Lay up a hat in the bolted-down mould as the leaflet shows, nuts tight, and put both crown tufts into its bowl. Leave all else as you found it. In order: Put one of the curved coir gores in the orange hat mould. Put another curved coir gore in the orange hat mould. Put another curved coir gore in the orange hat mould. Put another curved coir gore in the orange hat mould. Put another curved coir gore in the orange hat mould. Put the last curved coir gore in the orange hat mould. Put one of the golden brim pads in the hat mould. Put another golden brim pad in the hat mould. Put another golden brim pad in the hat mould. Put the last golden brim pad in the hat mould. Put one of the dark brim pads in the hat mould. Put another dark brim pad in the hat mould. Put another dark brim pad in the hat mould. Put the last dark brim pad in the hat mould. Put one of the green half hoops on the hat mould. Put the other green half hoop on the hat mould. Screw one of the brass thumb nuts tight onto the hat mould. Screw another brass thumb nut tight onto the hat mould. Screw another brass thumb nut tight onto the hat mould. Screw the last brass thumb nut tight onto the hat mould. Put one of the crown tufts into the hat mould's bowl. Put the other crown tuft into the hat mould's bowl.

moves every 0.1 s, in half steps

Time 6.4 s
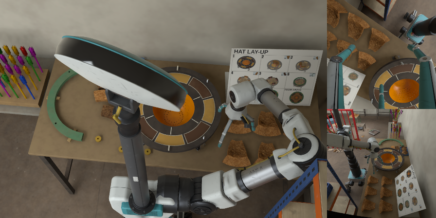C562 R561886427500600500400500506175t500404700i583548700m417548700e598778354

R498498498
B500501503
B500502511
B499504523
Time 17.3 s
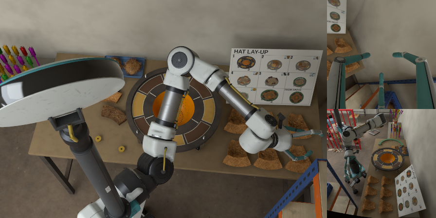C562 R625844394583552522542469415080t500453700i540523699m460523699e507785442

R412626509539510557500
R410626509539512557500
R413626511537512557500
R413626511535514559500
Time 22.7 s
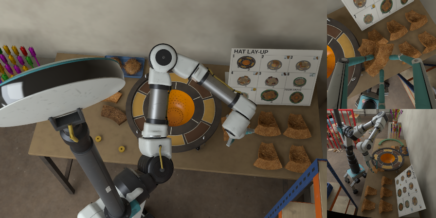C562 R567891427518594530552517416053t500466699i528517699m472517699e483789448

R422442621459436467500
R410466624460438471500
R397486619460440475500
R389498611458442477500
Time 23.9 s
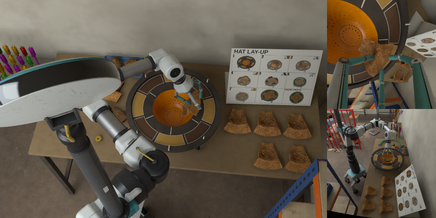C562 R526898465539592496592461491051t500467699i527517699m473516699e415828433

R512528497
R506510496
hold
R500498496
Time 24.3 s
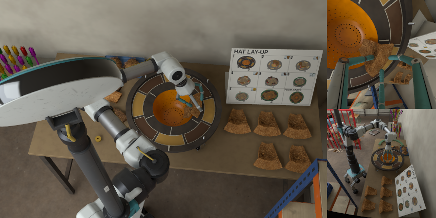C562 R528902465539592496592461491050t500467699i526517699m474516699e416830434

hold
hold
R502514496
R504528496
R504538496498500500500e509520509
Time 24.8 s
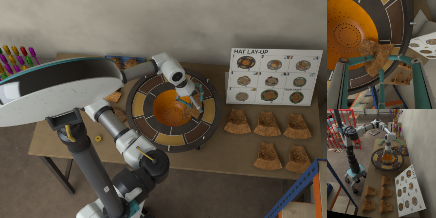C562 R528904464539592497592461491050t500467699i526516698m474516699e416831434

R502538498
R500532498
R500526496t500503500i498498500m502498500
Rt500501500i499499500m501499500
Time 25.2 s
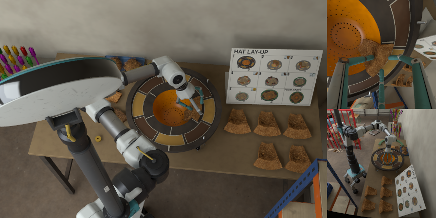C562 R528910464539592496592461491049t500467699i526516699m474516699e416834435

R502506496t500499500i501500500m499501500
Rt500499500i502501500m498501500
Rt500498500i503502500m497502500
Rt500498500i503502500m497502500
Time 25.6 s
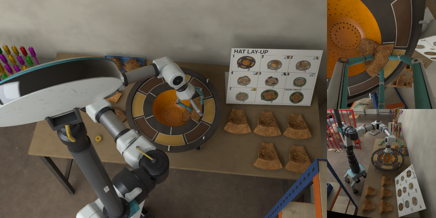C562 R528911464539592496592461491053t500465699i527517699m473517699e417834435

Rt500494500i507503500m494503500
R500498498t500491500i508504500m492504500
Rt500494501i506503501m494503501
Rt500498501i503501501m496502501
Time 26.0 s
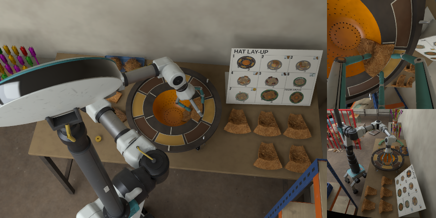C562 R528911464539592496592461491070t500457699i535521699m465521699e417834435

hold
R502496496i501500500
R504496496
R506494496
R508494497
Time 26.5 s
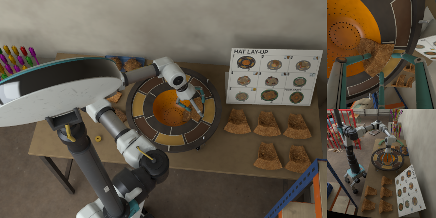C562 R529911464539592496592461491072t500457700i537521699m464522700e417834435

R508494497
R508494497
R508494495
R508494495
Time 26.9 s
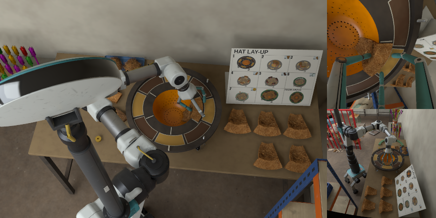C562 R530911464539592496592461491073t500457700i537521699m464522700e418834436

hold
Rt500502499
Rt500503499
Rt500504499
hold
Rt500505500
R498490498
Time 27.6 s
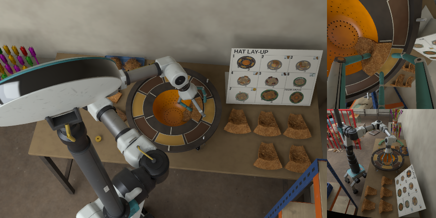C562 R530910464539592496592461491073t500456699i537521699m464522700e418834436

R492476499t500505500
R495458492504502500500t500501500i503502500m496502500
R507440483508508501500t500499500
R537442461518520505500t500496500e534444521
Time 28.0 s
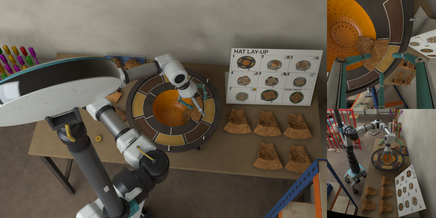C562 R531903463538592497592462488077t500457699i539523699m460523700e417831435

R573460432529534510500t500497500
R601480409537546513500t500497500
R616494396541554517500
R622496394544558519500
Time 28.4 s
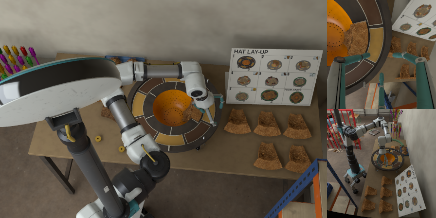C562 R547900450531595508587475457079t500454699i540523699m460523700e432818445

R621498390544558521500e704418564
R621500390542558523500e728422546
R621504390540558525500
R621510390538558527500
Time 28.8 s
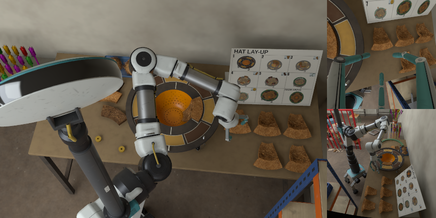C562 R568900433523595523568501427080t500453699i540523699m460523700e470804454

R621516390538558529500
R619526390537558531500
R615536390537558535500
R612552395535558537500
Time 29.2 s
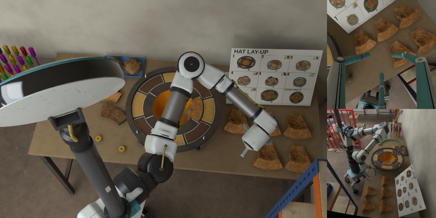C562 R588905416514592537536530412080t500453699i540523699m460523700e513804449

R606564399533556537500
R595570410529550536500
R580566423523542532500
R559552439518534525500
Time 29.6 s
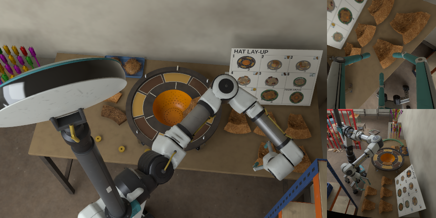C562 R604916403506587548502548412080t500453699i540523699m460523700e544820435

R539536459511524517500
R522520474507514509500
R509508487504506504500
hold
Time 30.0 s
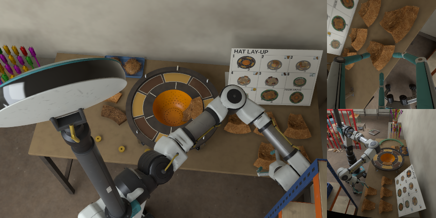C562 R608920399505586551491552415080t500453699i540523699m460523700e552829429

hold
R498496500
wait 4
R498498500
hold
hold
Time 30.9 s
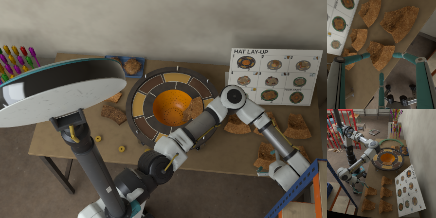C562 R608920399505585552492552415080t500453699i540523699m460523700e553829429

R498516504
R498534506
R499550508
R499554508498500500500
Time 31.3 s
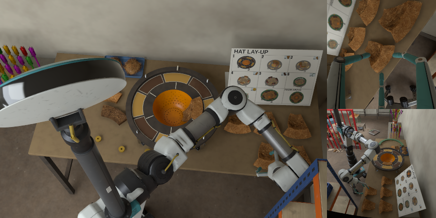C562 R608926400505585552492552415080t500453699i540523699m460523700e553830428

R497548506
R496538504
R498530504
R498526504t500503500i498498500m502498500
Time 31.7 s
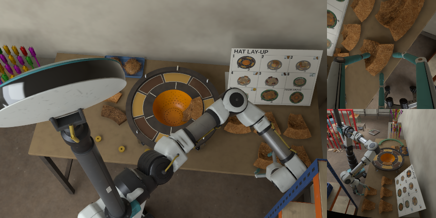C562 R608933401505586551491551415080t500454699i540523699m460523700e554832427

R498518502t500508500i493496500m507496500
R498510500t500512500i490494500m510494500
Rt500512500i489495500m511495500
Rt500506500i489495500m511495500
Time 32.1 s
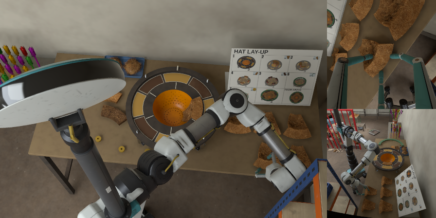C562 R608935402505586551492551414061t500463700i532518700m467518700e554832427

Rt500503499i496499499m504499499
Rt500505499i496497499m505498499
Ri498498499m503498499
hold
Ri498497499
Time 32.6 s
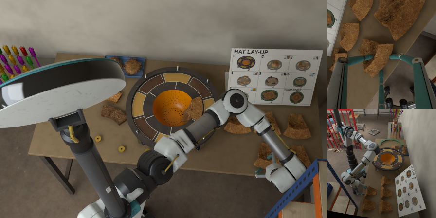C562 R608935402505586551491551415058t500463699i530517699m469517699e554832427

hold
R498488498
R498468498
R494444500500498498500t500506499i495498500m505497499
R487428507499490492500t500506499i495497500m505497499
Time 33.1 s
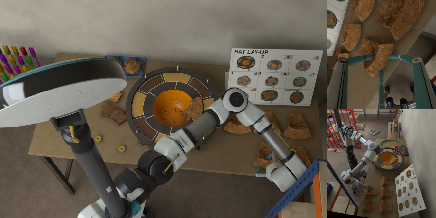C562 R608931402505586551492551414055t500465699i529517699m471517699e553831428

R470414523497476484500
R451404542494460474500
R434392558489446465500
R425386566489438459500
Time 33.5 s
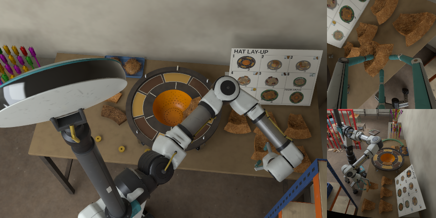C562 R602916407507587549515548414053t500466699i528517699m472517699e544819436

R417384571487434459500
R416386573487430459500
R412390577485428459500
R406400582485426459500
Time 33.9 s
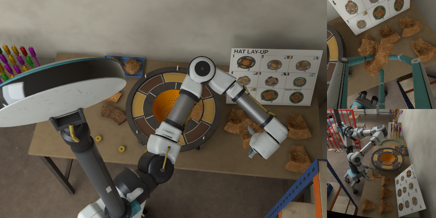C562 R588897420511588546559532425053t500466699i527517699m473517699e520804447

R399412587485426459500
R395424591485426459500
R391436595483426459500
R388450599481426461500
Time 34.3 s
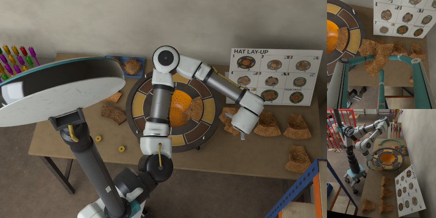C562 R570883435514590542590506457052t500466699i527517699m473517699e487799453

R386464602481426463500
R384474604481428463500
R384484604481428465500t500506499i495496499m504497499
R382492604481428465500
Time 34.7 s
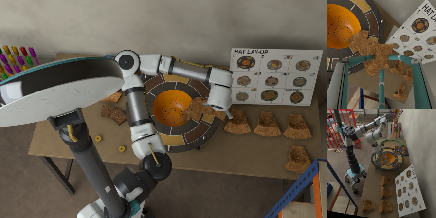C562 R551878453517591538598482499051t500467699i527516699m473517699e452805450

R382502604481426467500
R384512604479426468500
R386522604479426468500
R388534601479428468500
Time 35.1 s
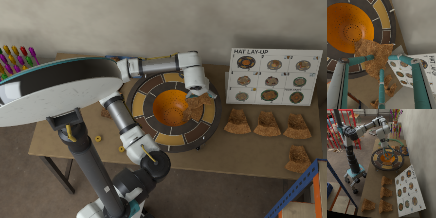C562 R531880471519592535583466543050t500467699i526516699m474517699e427818441

R399544594482434471500e416576449
R418554583484446477500e447568464
R449562566489462485500e472560482
R478574550493476491500e496558500
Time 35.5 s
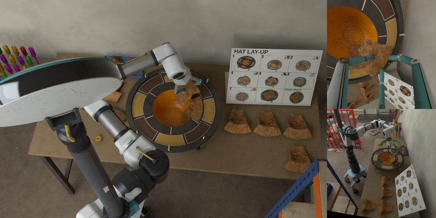C562 R516889486522592532558461572050t500468699i526516699m474516699e415830433

R499572534e509550509
R508562519e513540513
R509540509
hold
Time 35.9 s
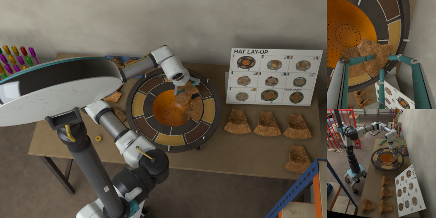C562 R516901491522592532554461575049t500468699i525516699m474516698e416837434

R502504500
hold
hold
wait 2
R500496494
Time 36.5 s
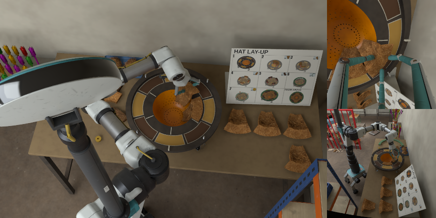C562 R516902491522592532554461575048t500468699i525516699m474516698e416838435

hold
hold
hold
R500514496
R500532496498500500500
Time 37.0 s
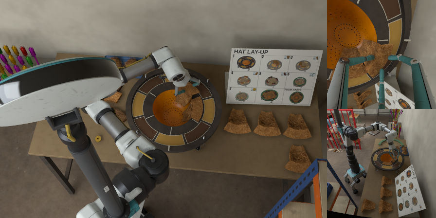C562 R516902491522592532554461575048t500468699i525516699m475516698e416838435

R500542496t500505500m504496500
R500538496
R502532496
R502524494500502498500m503497499
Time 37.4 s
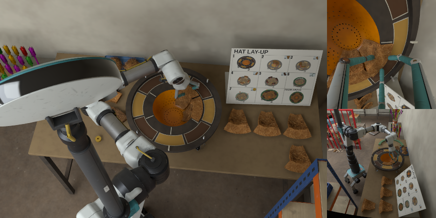C562 R516909491522592531554462575047t500468699i525516699m475516699e416842434

R502514496t500501499i500499499m499499499
Rt500494500i507503500m493503500
Rt500490500i511505501m488505501
Rt500490501i510505501m490505501
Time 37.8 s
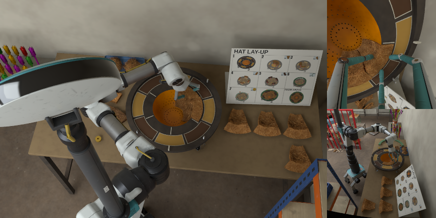C562 R516911490523592531554462575060t500463699i531518699m469518699e416844434

Rt500495500
Ri502501500
Rm499501500
hold
R502496498
R504496502
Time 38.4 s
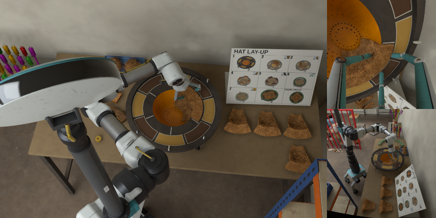C562 R517911490523592531554461575071t500458699i536521700m463521700e416844434

R504494504
R504494504
R504494502
R504494502
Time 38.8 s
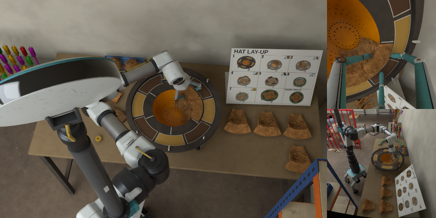C562 R517911491523592531554462575071t500458699i536521700m463521700e417844435

R504494504
R504494504
R504494502
hold
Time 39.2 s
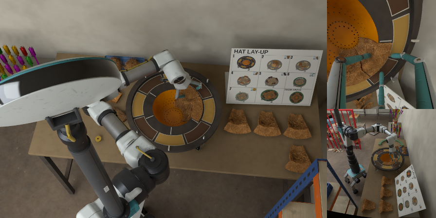C562 R518910492523592531554462575072t500456699i536521700m463521700e418843436

Rt500502500
hold
Rt500503500
Rt500504500
R498490496
R493476491t500504500
R499458482502504502500t500499500i504502500m496502500
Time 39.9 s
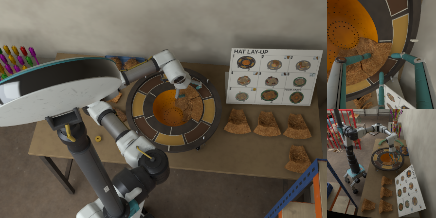C562 R518909492523592531554461575071t500457700i536521700m463521700e417843435

R514442473504512506500
R544444454509526511500t500496500e532450527
R579462433516542519500e560448547
R605482413518554525500e587450563
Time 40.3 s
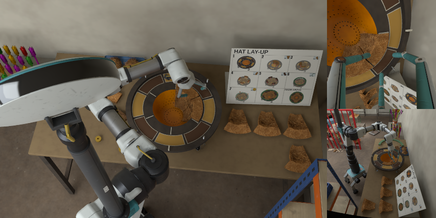C562 R524901486522592532565461565079t500455700i540523699m460523700e421835439

R621496404520562528500t500499500e610450571
R624498402520566528500
R626498399521566530500
R624498398521566530500
